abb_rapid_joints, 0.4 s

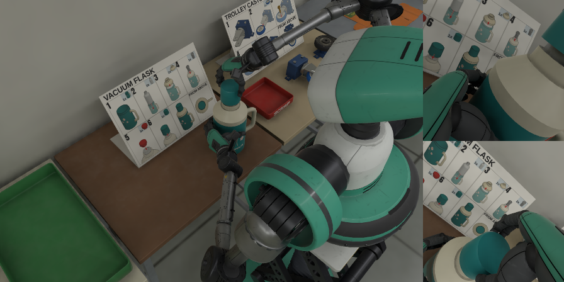R joints 121 44 -119 122 -115 63 -98, 461 -95 293, 1 -1 -100, 100 6 0, 61, tips 16 9 124, 23 86 125, 6 85 125, -10 43 56, -22 42 51. L joints 12 24 -52 102 -26 -23 128, 454 -75 120, 28 -89 -36, -95 -30 -1, 96, tips 14 16 122, 21 -114 120, 4 -110 124, -12 -105 121, -28 -100 105. Torso joints 355. Base. Camera -136 557 1130, 45 -42 -78, -70 -72 -2
T_ROB_R: MoveAbsJ [121.1,43.5,-118.9,122.0,-114.8,63.4,-97.5], vmax, fine, tool0;
T_ROB_R: g_MoveTo 61.2;
T_ROB_R: Set_thumb [15.6,9.5,124.4];
T_ROB_R: Set_index [23.4,86.0,125.3];
T_ROB_R: Set_middle [6.3,85.4,125.4];
T_ROB_R: Set_ring [-10.0,43.3,55.6];
T_ROB_R: Set_little [-21.8,41.6,50.9];
T_ROB_L: MoveAbsJ [11.9,24.5,-51.6,101.8,-25.6,-23.2,127.7], vmax, fine, tool0;
T_ROB_L: g_MoveTo 96.0;
T_ROB_L: Set_thumb [14.4,16.2,121.5];
T_ROB_L: Set_index [21.0,-113.9,119.7];
T_ROB_L: Set_middle [4.0,-109.9,123.8];
T_ROB_L: Set_ring [-12.2,-105.0,120.6];
T_ROB_L: Set_little [-27.7,-100.0,104.6];
Set_torso [354.6];
Set_base [0.0,0.0,0.0];

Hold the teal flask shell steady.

T_ROB_R: MoveAbsJ [121.1,43.6,-118.9,121.9,-114.8,63.3,-97.6], vmax, fine, tool0;
T_ROB_R: g_MoveTo 46.2;
T_ROB_R: Set_thumb [16.7,39.5,119.4];
T_ROB_R: Set_index [22.8,72.1,124.4];
T_ROB_R: Set_middle [6.1,69.0,122.3];
T_ROB_R: Set_ring [-10.1,43.6,55.5];
T_ROB_R: Set_little [-21.4,41.6,50.9];
T_ROB_L: MoveAbsJ [12.0,24.4,-51.6,101.8,-25.6,-23.3,127.7], vmax, fine, tool0;
T_ROB_L: g_MoveTo 92.1;
T_ROB_L: Set_thumb [15.6,-16.1,126.9];
T_ROB_L: Set_index [20.9,-96.9,125.1];
T_ROB_L: Set_middle [3.9,-97.5,125.9];
T_ROB_L: Set_ring [-12.2,-100.6,123.3];
T_ROB_L: Set_little [-28.2,-104.0,102.6];
